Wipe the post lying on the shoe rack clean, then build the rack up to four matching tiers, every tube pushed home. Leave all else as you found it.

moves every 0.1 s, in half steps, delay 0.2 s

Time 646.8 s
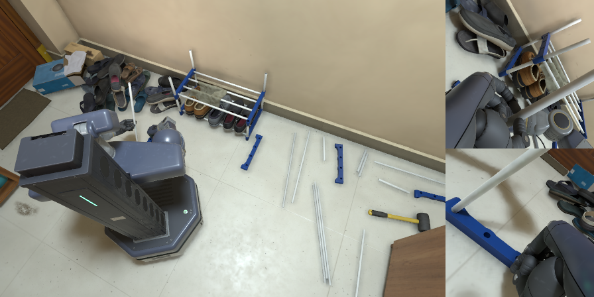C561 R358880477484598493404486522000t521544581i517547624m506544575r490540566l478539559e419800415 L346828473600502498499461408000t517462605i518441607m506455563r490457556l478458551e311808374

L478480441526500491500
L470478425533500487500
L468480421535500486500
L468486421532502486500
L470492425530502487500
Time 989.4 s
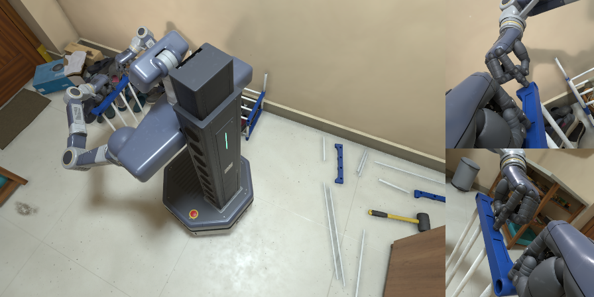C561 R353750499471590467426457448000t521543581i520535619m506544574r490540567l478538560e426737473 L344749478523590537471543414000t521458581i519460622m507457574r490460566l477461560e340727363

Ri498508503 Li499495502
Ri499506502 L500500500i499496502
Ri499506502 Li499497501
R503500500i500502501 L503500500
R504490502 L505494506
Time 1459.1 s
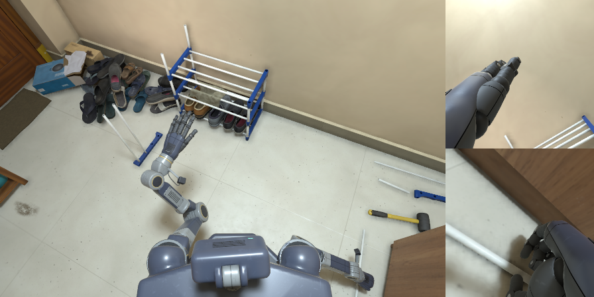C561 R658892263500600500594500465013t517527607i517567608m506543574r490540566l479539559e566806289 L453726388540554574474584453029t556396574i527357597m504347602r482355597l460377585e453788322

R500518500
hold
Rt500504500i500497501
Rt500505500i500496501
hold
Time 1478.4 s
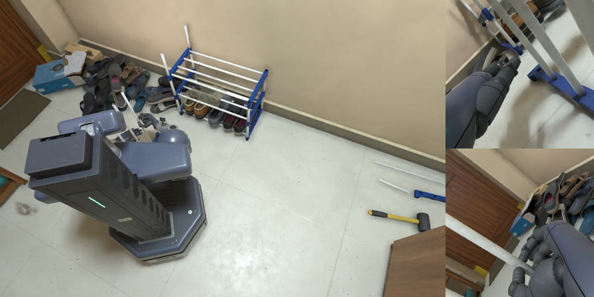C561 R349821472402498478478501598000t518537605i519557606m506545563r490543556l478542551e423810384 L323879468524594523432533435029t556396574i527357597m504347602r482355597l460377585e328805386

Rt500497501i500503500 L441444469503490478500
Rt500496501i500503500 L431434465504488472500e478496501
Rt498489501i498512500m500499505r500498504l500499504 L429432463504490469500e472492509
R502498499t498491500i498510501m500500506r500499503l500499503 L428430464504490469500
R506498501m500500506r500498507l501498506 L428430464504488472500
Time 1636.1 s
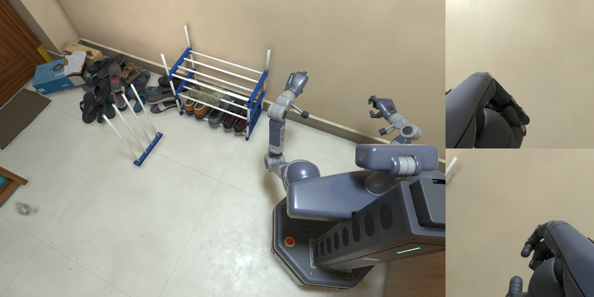C561 R668771450479577560478437574016t517525606i517569607m506544574r490540566l479539560e652803362 L580725457547554570469584455000t521456580i518453624m506456574r490460566l478461560e547793387

R596544500489530508500i500499500r499500500l500501500
R597544499486530508500t500499501i500501501m500500501l500500501e508496511
R596544500486532508500i500501500e506492515
R593544497489532508500l500499500e510494513
R593546490489532508500r501500500e511496512
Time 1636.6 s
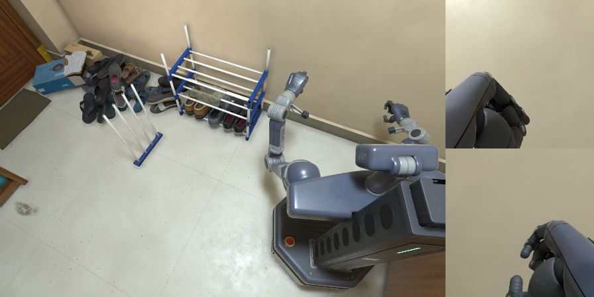C561 R694783450488583555504445583015t517526607i517568608m506543574r490540566l479540560e656803363 L580725457547554569469584455000t521456580i518453624m506456574r490460566l478461560e547793387

R590546480488530507500
R587546469489530506500
R585546460492530506500
R585548456490530507500
R583548457490530507500
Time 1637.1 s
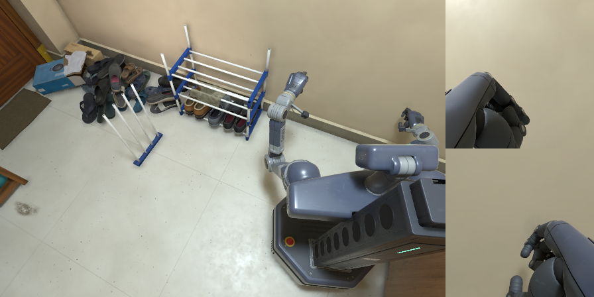C561 R719796446497588548533456584016t517525607i517568608m506544575r490540566l478539560e659802365 L580725457547554569469584455000t521456580i518453624m506456574r490460566l478461560e547793388

R583548457490530507500
R583550457490530507500e514494512
R583548454492530506500e515492514
R576546448491530504500e516496508
R568548438491528504500e516500501
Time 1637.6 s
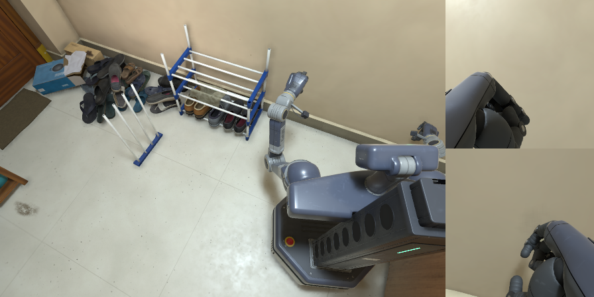C561 R743810434502592540558466574016t517525607i517568608m506544575r490540566l478539560e663802366 L580725457547554569469584455000t521456580i518453624m506456574r490460566l478461560e547793388

R562548433492528506500
R557548427492528506500
R556548425492528506500
R558548424494528505500
R556548425494528505500
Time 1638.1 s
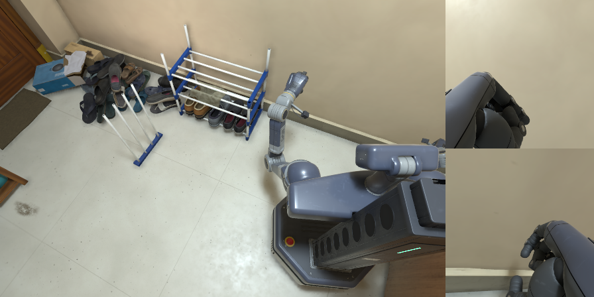C561 R762824416506595531578476558016t517525607i517568608m506544575r490540566l478539560e668802366 L580725457547554569469584455000t521456580i518453624m506456574r490460566l478461560e547793388

R555548423491528504500
R549546423491528504500
R543548417494528505500e520494503
R532548413494528505500
R525548411494526505500
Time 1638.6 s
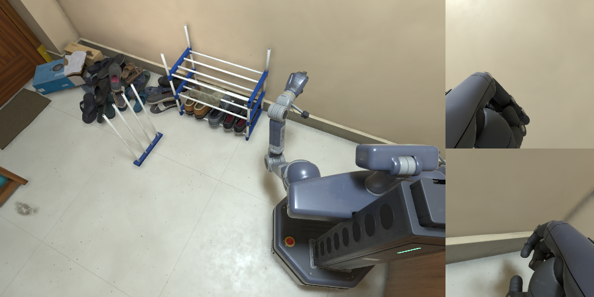C561 R777838395508597522592484536016t517525607i517568608m506544575r490540566l478539560e674801366 L580725457547554569469584455000t521456580i518453624m506456574r490460566l478461560e547793388

R520548407492526503500
R520548407491526504500
R520546407494526505500
R520546407494526505500
R513548408494526505500
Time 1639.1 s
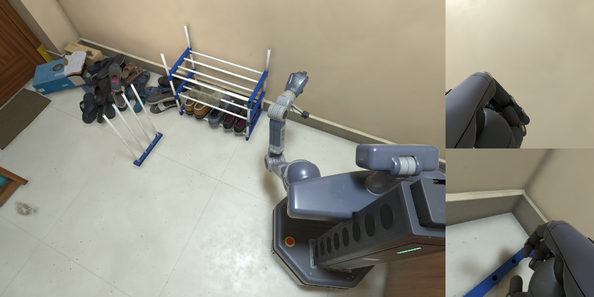C561 R785852369508599514599490513016t517525607i517568608m506544575r490540566l478539560e679801363 L580725457547554570469584455000t521456580i518453624m506456574r490460566l478461560e547793387

R506548408494524505500e524496492
R494548406494524505500
R486546408494524505500
R482548406494524505500
R481548409495524504500
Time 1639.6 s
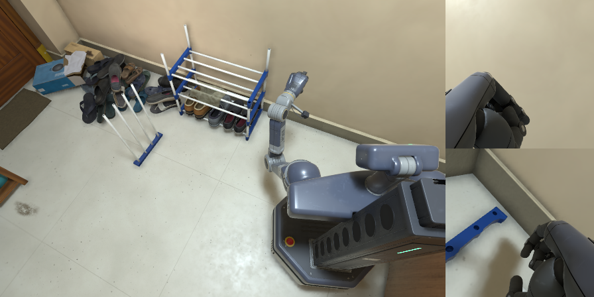C561 R787866343505600507599496489016t517525607i517568608m506544575r490540566l478539560e685801360 L580725457547554569469584455000t521456580i518453624m506456574r490460566l478461560e547793387

R481546409495524504500
R482544413494522505500
R485534434495518504500
R489520456497512502500e520494493
R495508476e514494499
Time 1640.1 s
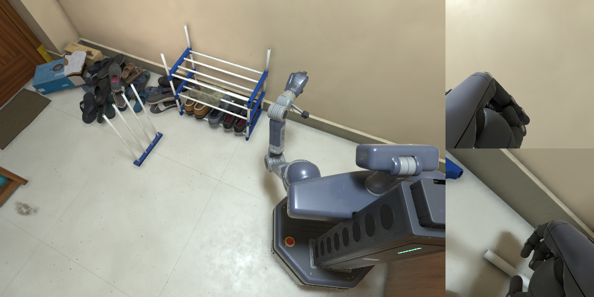C561 R782879318501600501595499468016t517525607i517568608m506544575r490540566l478539560e690802354 L580725457547554569469584455000t521456580i518453624m506456574r490460566l478461560e547793387

Re506498501
hold
hold
hold
hold
R502496499
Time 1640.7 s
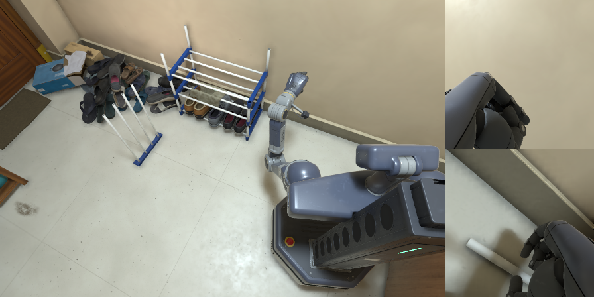C561 R780882312500600500593500463016t517525607i517568608m506544575r490540566l478539560e693801353 L580725457547554569469584455000t521456580i518453624m506456574r490460566l478461560e547793387

R500496497
hold
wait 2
R504510495
R508526487500502500500
R510542480
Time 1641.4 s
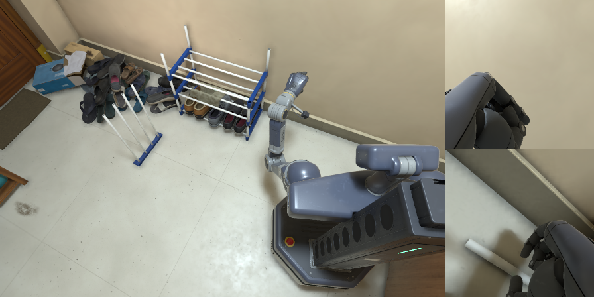C561 R781882312500600500593500463016t517525607i517568608m506544575r490540566l478539560e693801353 L580725457547554570469584455000t521456580i518453624m506456574r490460566l478461560e547793387

R511552479502502499500
R506550485
R504540492
R500530497500500500500
R500518500
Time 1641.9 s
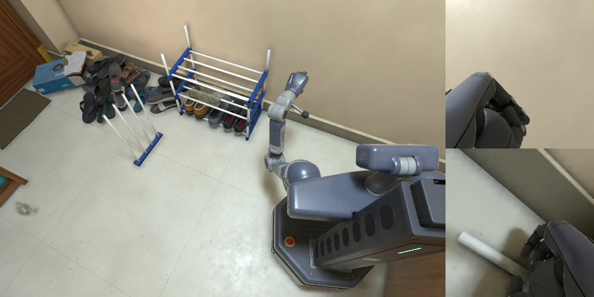C561 R783893307500600501592500461016t517525607i517568608m506544575r490540566l478539560e701799345 L580725457547554569469584455000t521456580i518453624m506456574r490460566l478461560e547793387

R501508502
hold
Rt501505500i500496501
hold
hold
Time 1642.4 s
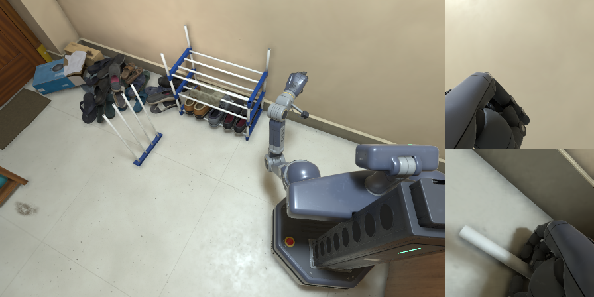C561 R783897307500600501592500461015t516525606i517568607m506544575r490540566l478539560e705797341 L580725457547554569469584455000t521456580i518453624m506456574r490460566l478461560e547793387

Ri501496501
Rt500502500i500495500
Rt500502500
Rt500503500i500495500
Ri500496500
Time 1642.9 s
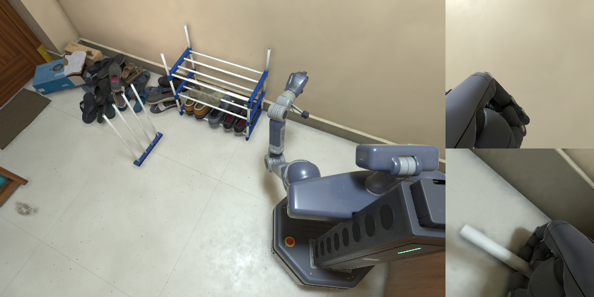C561 R784897307501600500592499461009t517530606i518564608m506544574r490540566l478539560e705797341 L580725457547554569469584455000t521456580i518453624m506456574r490460566l478461560e547793387

Rt500503500i500496500
Rt500501500i500495500
Rt501502498i501496498m500500499
Rt502510494i502490494m500500497r500500497l501501498
Rt502518490i503484490
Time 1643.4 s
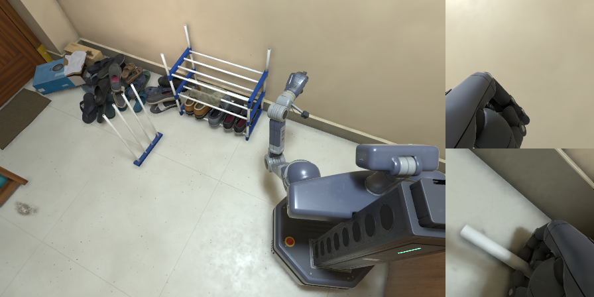C561 R784897307501600500592499461005t517532607i518561608m506543574r490540566l478539560e705797341 L580725457547554570469584455000t521456580i518453624m506456574r490460566l478461560e547793387

Rt502519490i503483490m500500497l501501497
Ri503483491m500500497r500500497l501500497
Rm500500497
Rm500500497r500500497l500500498
Rm500500497r499500497l500500498
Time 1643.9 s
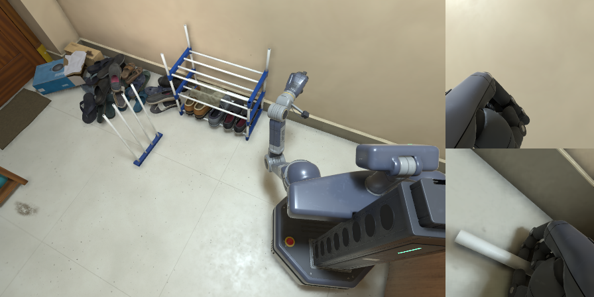C561 R784898307501600500592500461001t517535605i520559606m506544570r491540563l479540557e705797341 L580725457547554569469584455000t521456580i518453624m506456574r490460566l478461560e547793387

hold
R493498498t503518490m500500497r500501497l500501498
R493488498
R496472501m500500497r500501498l500501498
R498454504
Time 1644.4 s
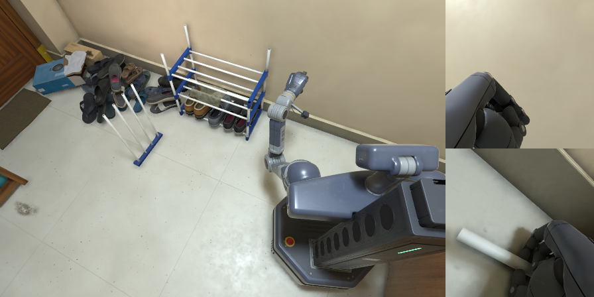C561 R783897307500600501592500461001t517535605i519559606m506544566r490540559l479540554e705798341 L580725457547554570469584455000t521456580i518453624m506456574r490460566l478461560e547793387

R492444516503498500500
R481440534508496501500t504518489m500501499r500501499l500501499
R471442552514494502500
R464446565518492501500e435518530
R457446573521490501500r499502499e431516522
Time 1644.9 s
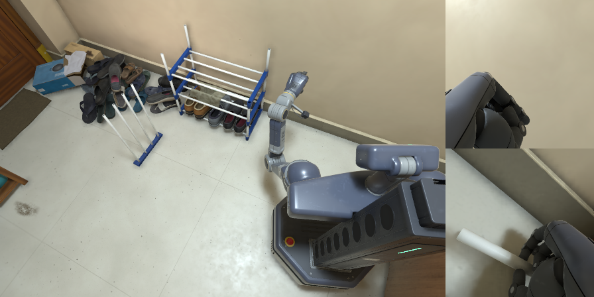C561 R781885311500600503593501463001t517535606i519559607m506544563r490541557l478541552e694801350 L580725457547554570469584455000t521456580i518453624m506456574r490460566l478461560e547793387

R455448577522490503500
R455448577521490504500
R455450577521490504500
R454450575522490503500
R454450575522490503500e446506495
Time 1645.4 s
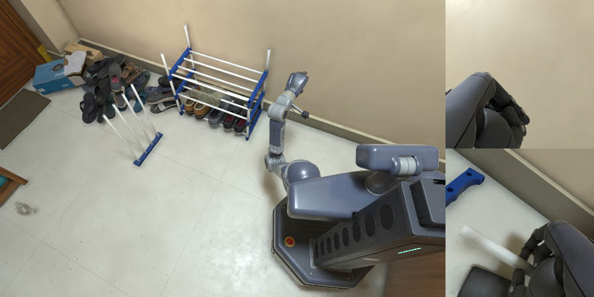C561 R770871331497598520596508472002t518535605i519559607m506545563r490543556l478542551e675806355 L580725457547554570469584455000t521456580i518453624m506456574r490460566l478461560e547793387

R455448577521490504500e455500507
R455450577521492504500e459494516
R454450575521492504500e464488525
R455450577521490504500e468484534
R455450577521490504500
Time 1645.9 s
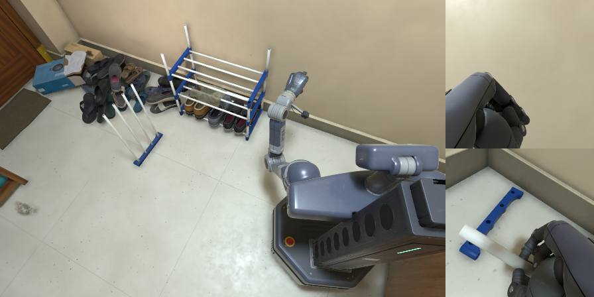C561 R757856353493592538597514483002t518535605i519559607m506545563r490543556l478542551e660807355 L580725457547554570469584455000t521456580i518453624m506456574r490460566l478461560e547793387

R455450577521490504500
R455450577520490503500
R457450575520490503500
R457450575521490504500
R457450575521490504500
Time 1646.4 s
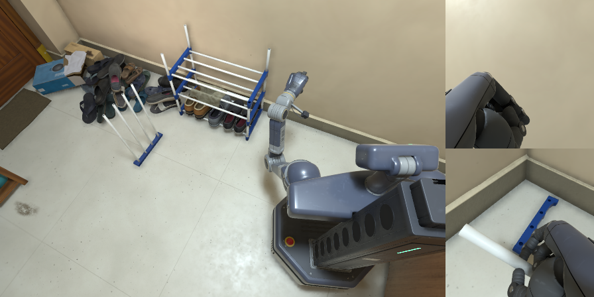C561 R745842375487584553598519495002t518535605i519559607m506545563r490543556l478542551e651802364 L580725457547554570469584455000t521456580i518453624m506456574r490460566l478461560e547793387

R455452577521490501500
R454454575521490501500
R449458571520490503500
R439464569522490503500
R430472566522490503500
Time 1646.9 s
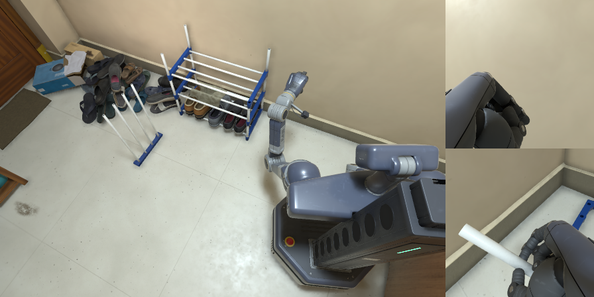C561 R732828397480572567598520508002t518535605i519559607m506545563r490543556l478542551e641794371 L580725457547554570469584455000t521456580i518453624m506456574r490460566l478461560e547793387

R424478562522488503500
R423480561524488502500
R424480562524488502500
R424480562522488503500
R423482561522488503500
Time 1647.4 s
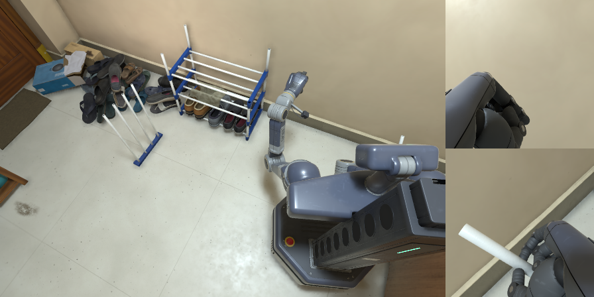C561 R712820415471556578596519522002t518535605i519559607m506545563r490543556l478542551e625785372 L580725457547554570469584455000t521456580i518453624m506456574r490460566l478461560e547793387

R422482562525490503500
R423480564525490503500
R423480564522488503500e466472485
R424480562522488503500
R424480562524490502500
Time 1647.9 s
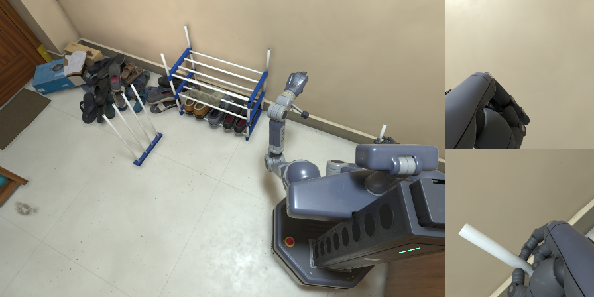C561 R691814433461536585592515536002t518535605i519559607m506545563r490543556l478542551e612777367 L580725457547554569469584455000t521456580i518453624m506456574r490460566l478461560e547793387

R423480564524490502500
R423480564522488503500
R423480564522488503500
R426480561522490503500e495496496
R429482559521490501500t502517490i504482489e498496504
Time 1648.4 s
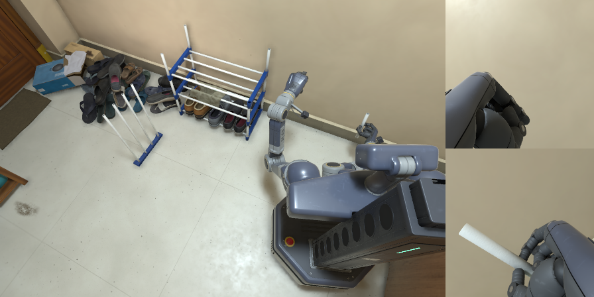C561 R669808451451517586587508548002t518535605i519559607m506545563r490543556l478542551e606773362 L579725457547554569469584455000t521456580i518453624m506456574r490460566l478461560e547793387

R442484549518492501500
R458488534514494502500
R477494520
R492496506503500500500
hold
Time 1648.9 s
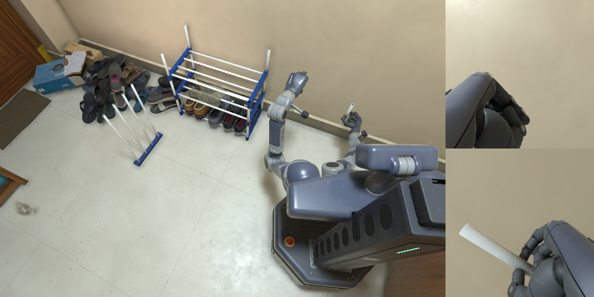C561 R651803465444500583583500556002t518535605i518559607m506545563r490543556l478542551e606773362 L579726457547554569469584455000t521456580i518453624m506456574r490460566l478461560e547793388

hold
R502500499
hold
hold
R502500499
hold
R502500499
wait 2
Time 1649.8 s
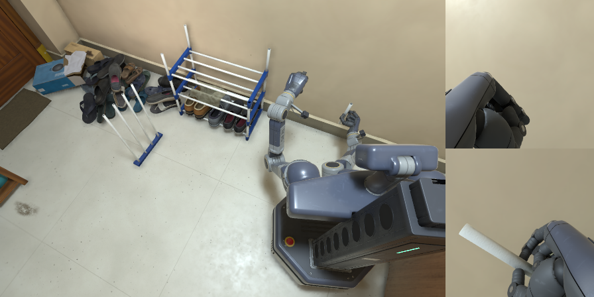C561 R650803466444500583583500556002t518535605i518559607m506545563r490543556l478542551e606773362 L579725457547554569469584455000t521456580i518453624m506456574r490460566l478461560e547793388

B500500501
B503502508
B508506522
B513511538
B517515551
B520517560
B522519567
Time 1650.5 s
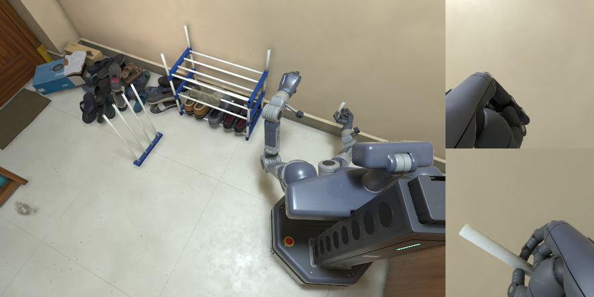C561 R638803472438499579579500562002t518535605i518559607m506545563r490543556l478542551e601773365 L568725458543554572472584454000t521456580i518453624m506456574r490460566l478461560e540793387

B523520569
B522520567
B520518561
B517514552
B513510539
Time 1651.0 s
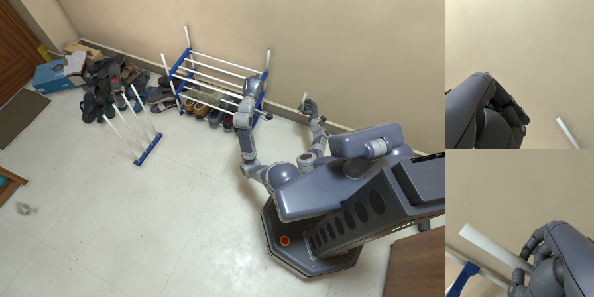C561 R588803486421500561561500579002t518535605i518559607m506545563r490543556l478542551e578773374 L524726456524554581485584448000t521456580i518453624m506456574r490460566l478461560e514793380

B508507524
B503503510
hold
hold
hold
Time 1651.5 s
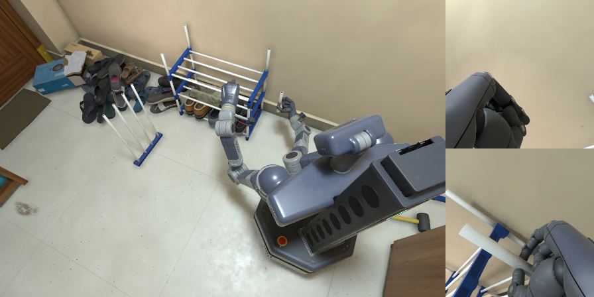C561 R561803489414500550550500586002t518535605i518559607m506545563r490543556l478542551e566773376 L501726450513554583492584447000t521456580i518453624m506456574r490460566l478461560e502793373

hold
hold
R499498498 L502500499
R492490496502496499500 L502512503498500501500
R482480496502490496500 L502528509496498501500
R467466493504480492500 L502554516491498502500
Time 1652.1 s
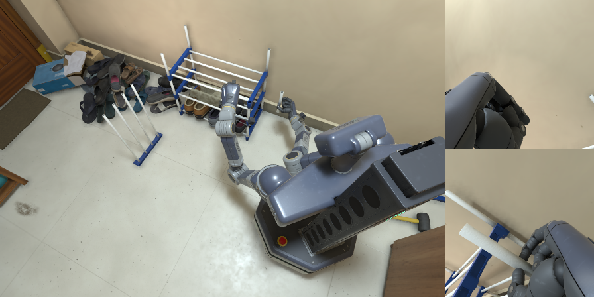C561 R561803488414500550550500586002t518535605i518559607m506545563r490543556l478542551e567773376 L502726450513554583491584447000t521456580i518453624m506456574r490460566l478461560e502793373

R453452488504474489500 L503574520488498501500
R446446485505470486500 L503584523487496500500
R441442485508468487500e495490506 L502588526486496501500
R439442486508468487500e494486512 L502590526485496504500
R439442486508468487500e494486515 L501592527487496502500
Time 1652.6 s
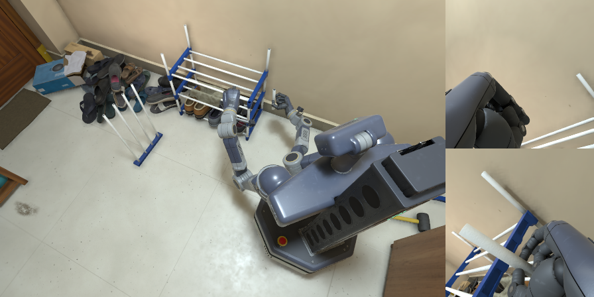C561 R549792485405507530530492595002t518535605i518559607m506545563r490543556l478542551e566772375 L502745455511562578493578438000t521456580i518453624m506456574r490460566l478461560e508799367

R441442485508468487500e494484519 L502590526486496501500
R441442485506468485500 L502590526484496502500
R442440486505468486500 L502590526487496502500
R439442486506468488500 L502592526487494502500
R439442486508470487500 L501586524487494502500
